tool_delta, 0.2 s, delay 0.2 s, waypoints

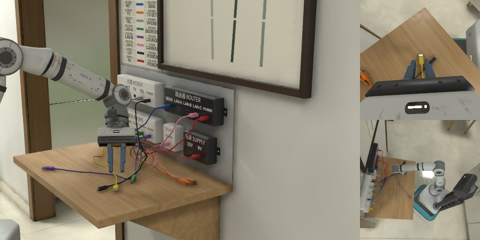R -189 501 1490, 3 85 -52, -100 0 -5, 23. Base. Camera 564, 0 23 97, 100 0 0

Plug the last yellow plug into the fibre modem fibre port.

R493503523500500500500 B500500500
